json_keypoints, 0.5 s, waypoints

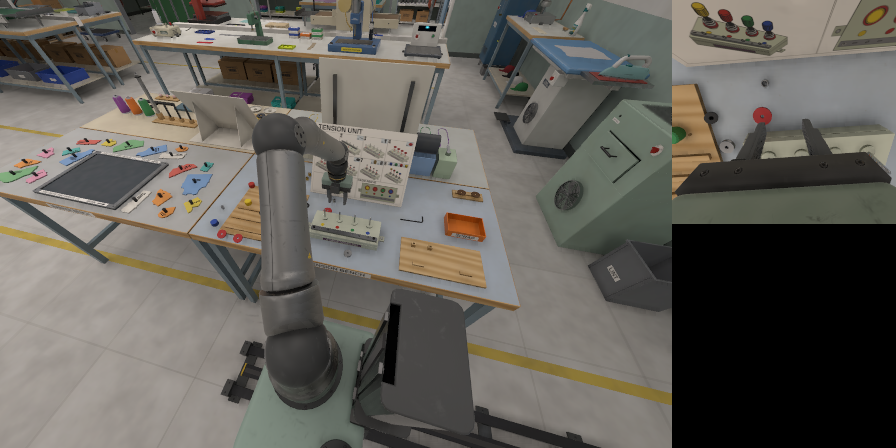R 116 -588 71, -1 -1 -100, -100 -2 1, 51. Base. Camera -48 76 736, 16 -62 -77, -97 -25 0
{"arm": {"points": [116.7, -587.6, 191.4, 151.7, -587.6, 71.2, 80.4, -589.2, 71.6]}, "base": [0.0, 0.0, 0.000]}

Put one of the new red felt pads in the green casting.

{"arm": {"points": [158.0, -582.3, 174.6, 193.4, -582.1, 54.5, 121.6, -583.7, 54.8]}}
